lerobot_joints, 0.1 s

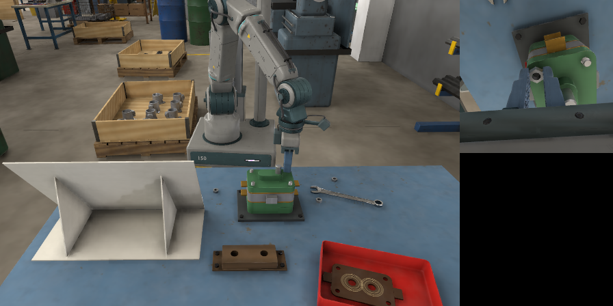R joints -11 18 26 112 -10 53 -46, 431 241 124, 0 0 -100, 100 -4 0, 16. Torso joints 451. Base. Camera 1234 164 635, -86 -10 -51, -11 99 -1
{"j1.pos": -11.3, "j2.pos": 18.2, "j3.pos": 25.8, "j4.pos": 111.5, "j5.pos": -9.7, "j6.pos": 52.6, "j7.pos": -45.9, "grip.pos": 15, "t1.pos": 451.0, "forward.pos": 0.0, "left.pos": 0.0, "turn_left.pos": 0.0}

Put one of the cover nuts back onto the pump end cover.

{"j1.pos": -16.3, "j2.pos": 17.7, "j3.pos": 19.9, "j4.pos": 111.7, "j5.pos": -8.0, "j6.pos": 52.0, "j7.pos": -18.5, "grip.pos": 0, "t1.pos": 450.8, "forward.pos": 0.1, "left.pos": 0.0, "turn_left.pos": 0.0}
